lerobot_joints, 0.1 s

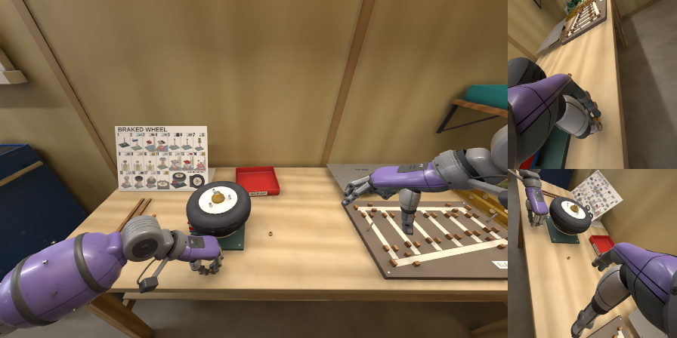R joints 48 64 -2 123 87 -86 -7, 416 -266 1070, 0 0 -100, 70 71 0, 96, tips 15 -12 123, 23 106 124, 6 106 125, -10 40 66. L joints 53 55 -52 118 67 -55 -17, 399 125 854, 0 0 -100, -41 91 0, 4, tips 17 -36 124, 24 -57 126, 6 -53 125, -10 -43 56. Torso joints 455. Base. Head 0 34. Camera 164 0 1359, 83 0 -56, 0 -100 0
{"right_j1.pos": 48.2, "right_j2.pos": 64.2, "right_j3.pos": -1.8, "right_j4.pos": 123.1, "right_j5.pos": 87.1, "right_j6.pos": -86.5, "right_j7.pos": -6.9, "right_grip.pos": 100, "right_thumb_x.pos": 15.3, "right_thumb_y.pos": -12.2, "right_thumb_z.pos": 122.9, "right_index_x.pos": 23.5, "right_index_y.pos": 106.0, "right_index_z.pos": 124.1, "right_middle_x.pos": 6.2, "right_middle_y.pos": 106.4, "right_middle_z.pos": 125.5, "right_ring_x.pos": -9.7, "right_ring_y.pos": 40.5, "right_ring_z.pos": 66.0, "left_j1.pos": 53.4, "left_j2.pos": 55.3, "left_j3.pos": -51.6, "left_j4.pos": 118.1, "left_j5.pos": 67.3, "left_j6.pos": -55.4, "left_j7.pos": -17.4, "left_grip.pos": 4, "left_thumb_x.pos": 16.6, "left_thumb_y.pos": -36.4, "left_thumb_z.pos": 124.3, "left_index_x.pos": 23.6, "left_index_y.pos": -57.1, "left_index_z.pos": 125.8, "left_middle_x.pos": 6.3, "left_middle_y.pos": -53.0, "left_middle_z.pos": 124.8, "left_ring_x.pos": -10.0, "left_ring_y.pos": -43.3, "left_ring_z.pos": 55.7, "t1.pos": 455.3, "forward.pos": 0.0, "left.pos": 0.0, "turn_left.pos": 0.0, "pan.pos": 0.1, "tilt.pos": 34.4}

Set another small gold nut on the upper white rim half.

{"right_j1.pos": 48.2, "right_j2.pos": 64.2, "right_j3.pos": -1.8, "right_j4.pos": 123.1, "right_j5.pos": 87.1, "right_j6.pos": -86.5, "right_j7.pos": -7.0, "right_grip.pos": 100, "right_thumb_x.pos": 15.0, "right_thumb_y.pos": -12.0, "right_thumb_z.pos": 122.8, "right_index_x.pos": 23.4, "right_index_y.pos": 106.3, "right_index_z.pos": 124.5, "right_middle_x.pos": 6.7, "right_middle_y.pos": 106.8, "right_middle_z.pos": 125.3, "right_ring_x.pos": -9.7, "right_ring_y.pos": 40.5, "right_ring_z.pos": 65.9, "left_j1.pos": 53.5, "left_j2.pos": 55.4, "left_j3.pos": -51.5, "left_j4.pos": 118.3, "left_j5.pos": 67.3, "left_j6.pos": -55.5, "left_j7.pos": -17.2, "left_grip.pos": 0, "left_thumb_x.pos": 14.5, "left_thumb_y.pos": -48.6, "left_thumb_z.pos": 120.1, "left_index_x.pos": 21.8, "left_index_y.pos": -49.2, "left_index_z.pos": 123.1, "left_middle_x.pos": 5.8, "left_middle_y.pos": -48.2, "left_middle_z.pos": 121.9, "left_ring_x.pos": -10.0, "left_ring_y.pos": -43.5, "left_ring_z.pos": 55.8, "t1.pos": 455.4, "forward.pos": 0.1, "left.pos": 0.0, "turn_left.pos": 0.0, "pan.pos": 0.0, "tilt.pos": 34.4}
